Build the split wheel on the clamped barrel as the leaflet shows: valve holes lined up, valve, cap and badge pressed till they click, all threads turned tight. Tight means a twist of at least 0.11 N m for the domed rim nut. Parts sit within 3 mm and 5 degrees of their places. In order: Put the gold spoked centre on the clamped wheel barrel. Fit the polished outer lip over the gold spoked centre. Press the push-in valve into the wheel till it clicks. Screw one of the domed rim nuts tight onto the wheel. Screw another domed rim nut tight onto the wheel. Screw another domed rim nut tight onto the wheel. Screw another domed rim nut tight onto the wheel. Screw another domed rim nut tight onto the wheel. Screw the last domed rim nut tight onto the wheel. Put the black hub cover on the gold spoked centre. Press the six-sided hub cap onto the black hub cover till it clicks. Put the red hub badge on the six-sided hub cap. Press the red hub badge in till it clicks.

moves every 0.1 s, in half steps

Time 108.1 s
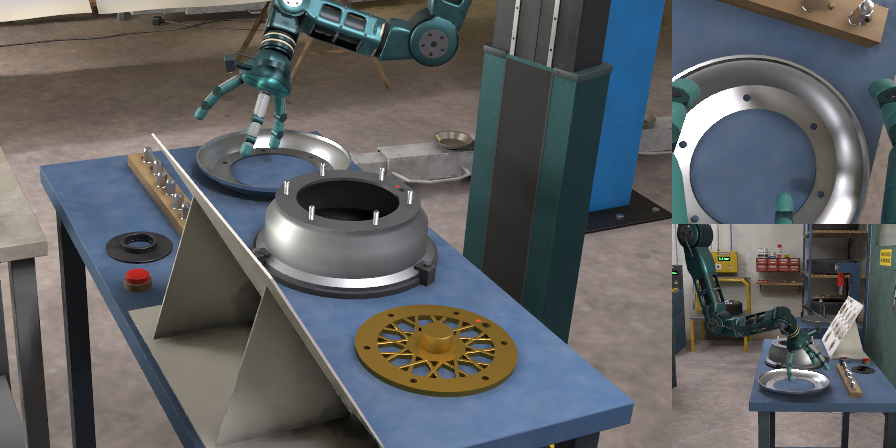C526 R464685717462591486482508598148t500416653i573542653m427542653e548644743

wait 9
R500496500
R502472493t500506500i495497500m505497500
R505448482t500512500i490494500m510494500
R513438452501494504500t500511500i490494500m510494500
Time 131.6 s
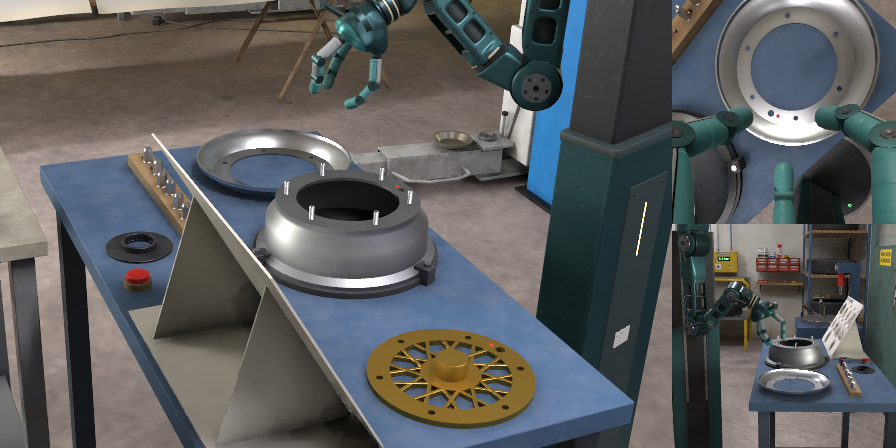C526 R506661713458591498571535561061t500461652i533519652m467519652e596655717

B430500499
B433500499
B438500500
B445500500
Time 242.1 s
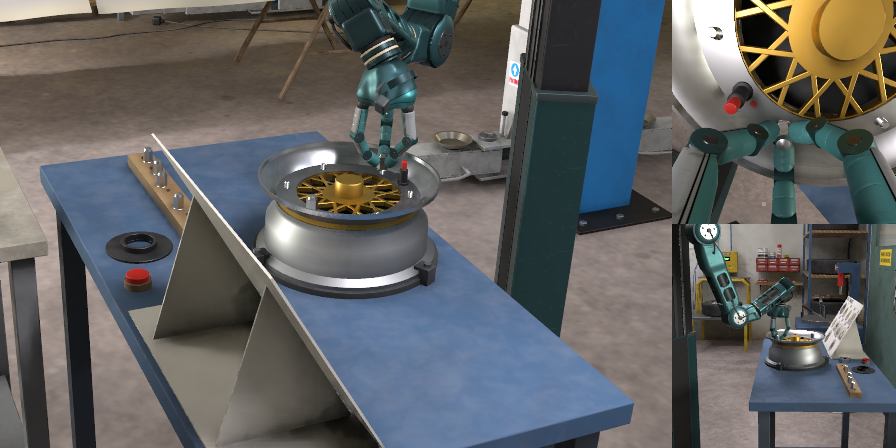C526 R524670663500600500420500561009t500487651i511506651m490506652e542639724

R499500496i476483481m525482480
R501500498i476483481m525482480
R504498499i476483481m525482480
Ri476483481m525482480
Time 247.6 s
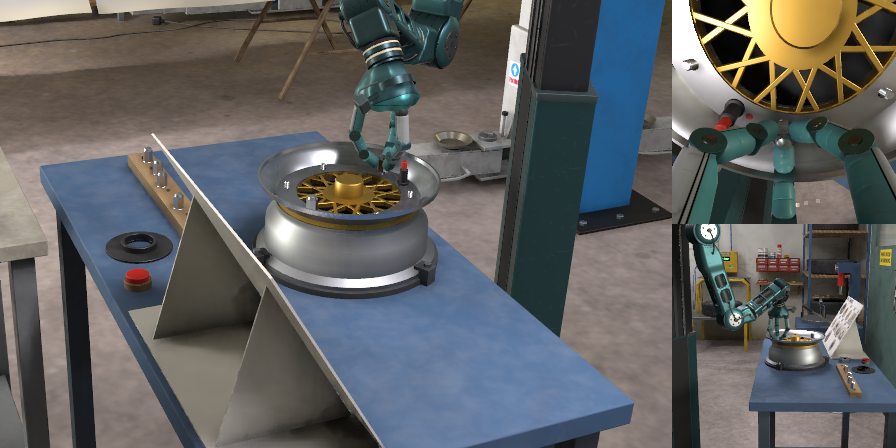C526 R524671663501600501453499588011t500486652i512507651m489507652e545641728

R500502500501602502500t500508496i490494494m511494494
R500500500501602502500t500509496i489493494m512493494
R500496500499584502500t500505498i494496497m507496497
R500486500499544502500t500501500i499500500m501500500
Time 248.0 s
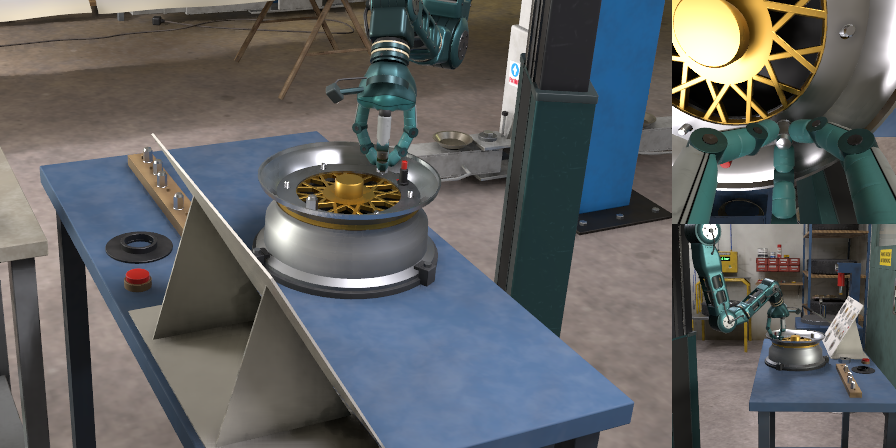C526 R524671662500600501514499599011t500486652i512507652m489507652e550643733

R500482500500494500500t500499500i501500500m499500500
R498482501500446500500t500499499i501501499m499501499
R499490502500414500500t500498499i502501499m498501499
R500496500500400500500t500497500m497502500
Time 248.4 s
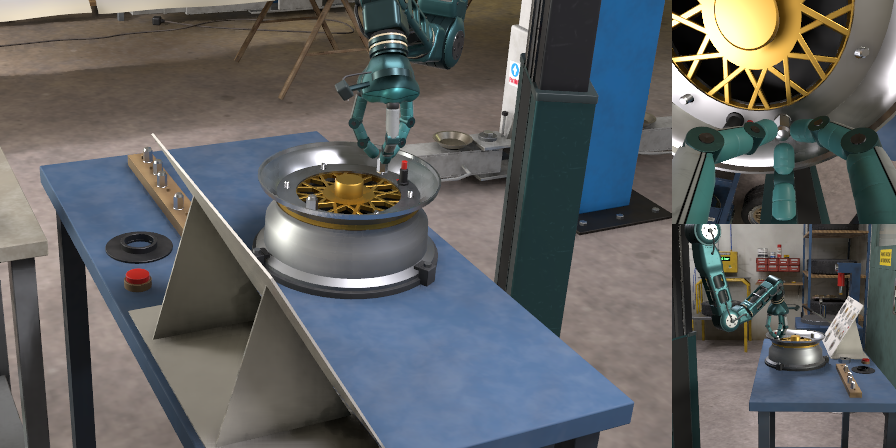C526 R524668663500600501473499596015t500484651i514508651m487508651e548642731

R499506498499398498500t500502501i498499501m501499501
R499518498499400498500i498499501
R500522500499418498500i498499501
R500514500500456500500t500503498i496498498m505497497
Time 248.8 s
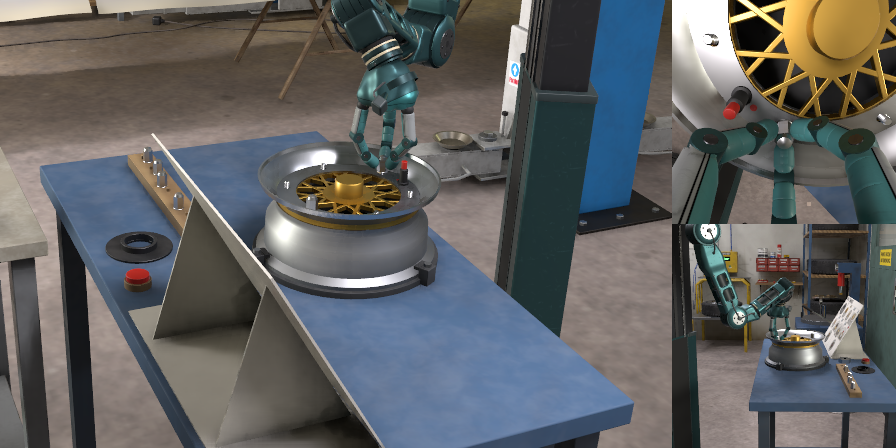C526 R524671662500600500422500562013t500485653i513508652m487507653e543640725

R498504501500488500500t500505497i492496495m508495495
Rt500508497i490494495m510494495
Rt500508497i490494495m510494495
Rt500509496i489494494m511494494
Rt500510495i488493493m512493493
Ri487492493m513492493
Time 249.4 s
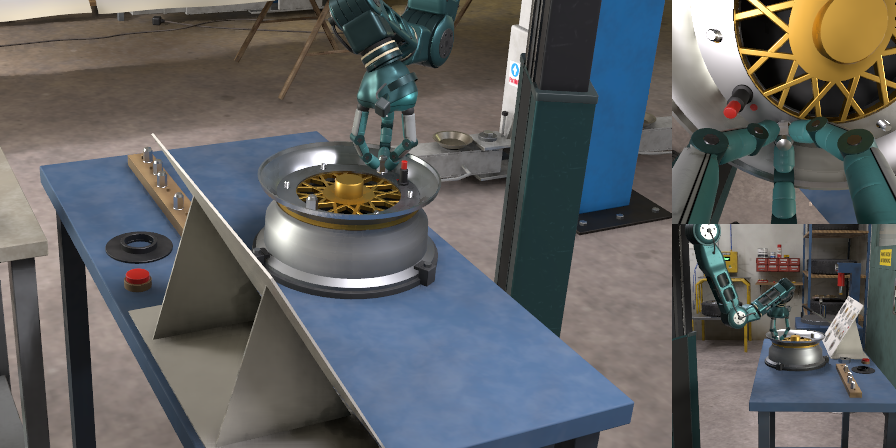C526 R524671662500600500421500561010t500487652i512507652m489507652e542639725

R500500500500506500500t500511494i486492492m514492491
R500500500500536500500t500512494i485491491m515491491
R500500500500572500500t500513494m516491490
R501500502500594500500t500513493i483490489m517490489
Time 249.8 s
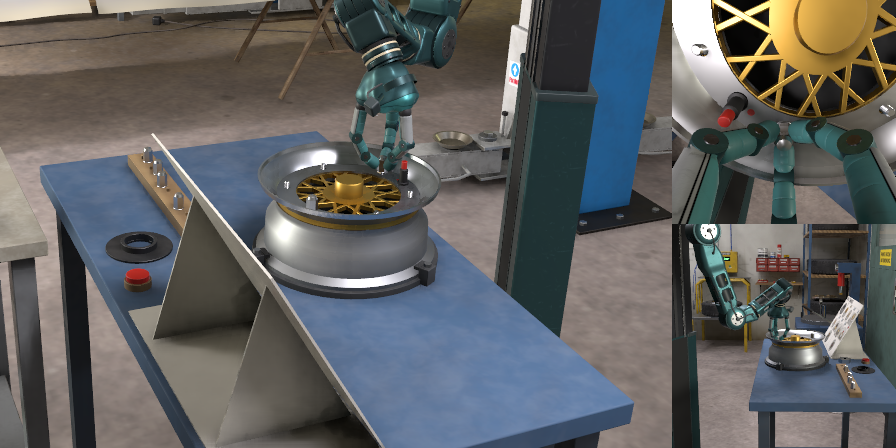C526 R524671662500600501439500579010t500487652i511507652m489507652e545641727

R501500502500600500500t500514493m518490489
R501500502501600502500t500515492i481489488m519489488
R501498502501596502500t500513493i484491490m516491490
R500490500499564502500t500505498i494496497m506496497
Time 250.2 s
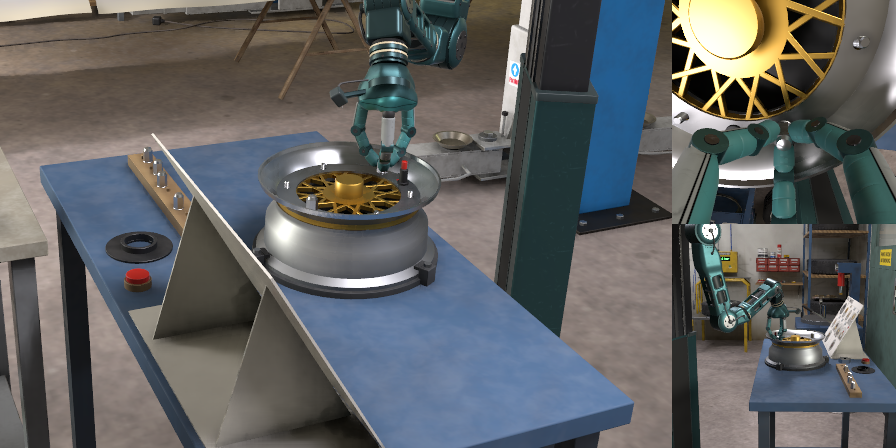C526 R524671662500600501504499600010t500487652i511507651m489506652e550643733

R500480500498520501500t500499500i501500500m499500500
R501478502500468500500t500499500i501501500
R499484502500428500500t500498499i501501499m499501499
R501496502500406500500t500497500i502501500m498501500
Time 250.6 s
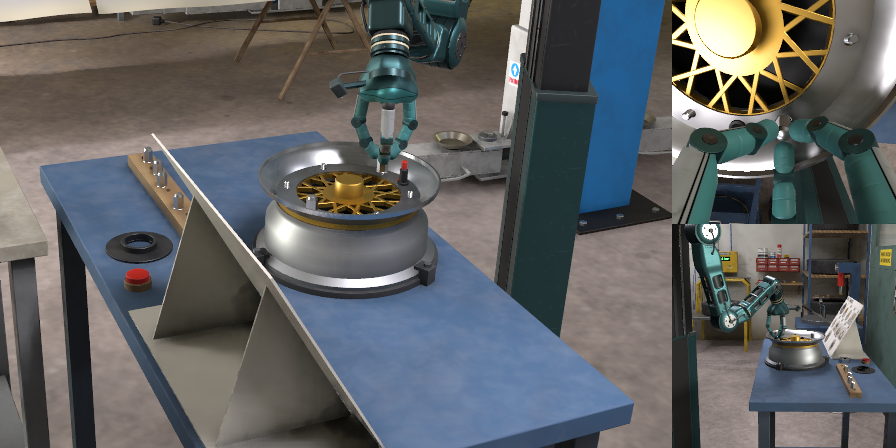C526 R524668663500600501491499600012t500485652i513507652m488507652e549642731

R499500498500398500500t500502501i499500501m501500501
R499512498502398499500t500503499i497498499m503498499
R498522499501404498500t500513494i484491491m516491491
R500518500499438498500t500501500i499500500m501499500
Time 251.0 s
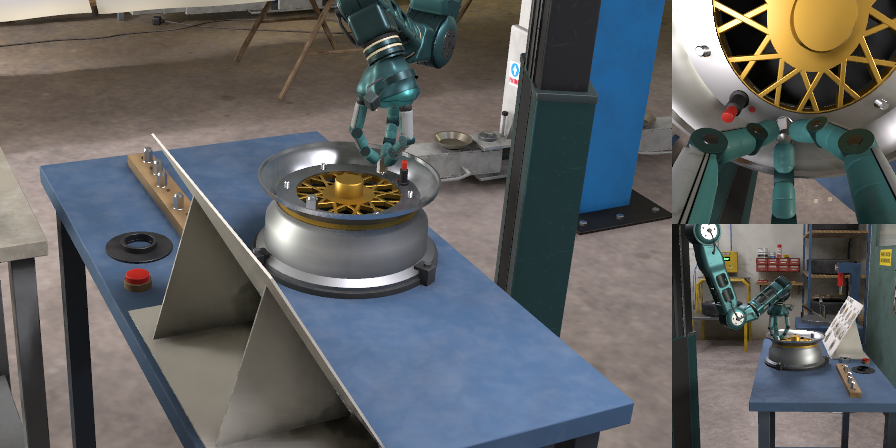C526 R524669662500600501428499569010t500487651i512507651m489507651e543640725

R498514501499480498500t500505499i494497498m507496497
R498514501502532499500t500506498i493496497m508495496
R500508500502574499500t500508496i491495495m509495495
R500506500502598499500t500508496i490494495m510494495
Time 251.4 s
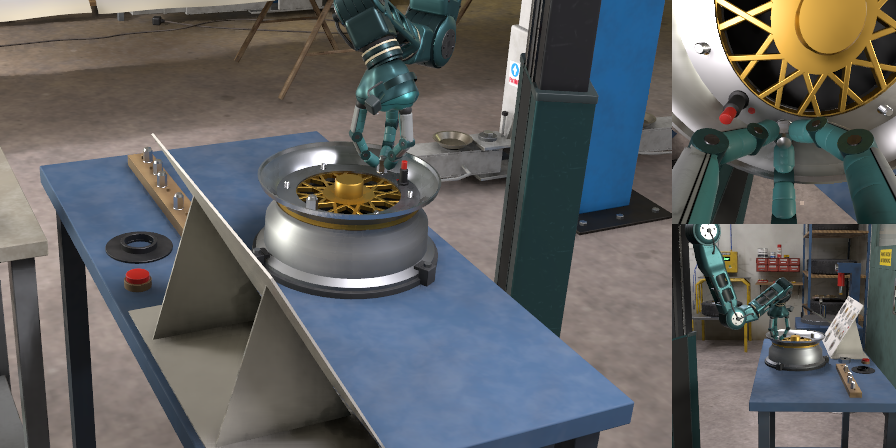C526 R524670662500600501437500578011t500487652i512507652m489507652e544640727

R501504502500602500500t500509496i489494494m511493494
R501504502501604502500t500510495i488493493m512493493
R500504500501600502500t500508496i490494495m510494495
R500496500501568502500t500503498i496498498m504498498
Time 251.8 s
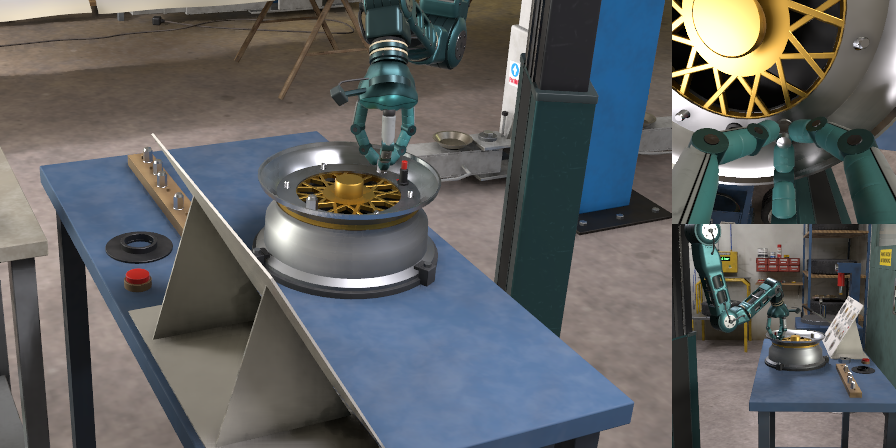C526 R524670662501600501503499600010t500487652i512507652m489506652e550642732

R500486500498524501500t500499500i501500500m499500500
R498484501498470501500t500499500m499501500
R498486501498428501500t500499500i501501500m498501500
R501494502500406500500t500498500i502501500m498501500
